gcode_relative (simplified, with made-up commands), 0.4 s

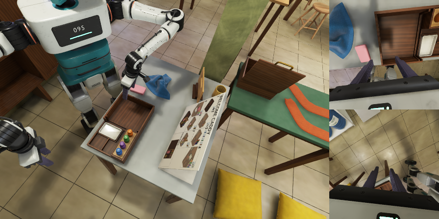R 500 -361 174, -1 0 -100, -99 14 1, 42. L 345 106 116, -14 -10 -99, 53 -85 1, 82. Base. Camera 897 -152 935, -36 37 -86, 59 80 10

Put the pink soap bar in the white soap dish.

T2 G91 G1 X-43.3 Y73.9 Z-6.1 A-1.8 B3.0 C1.1 S82.3
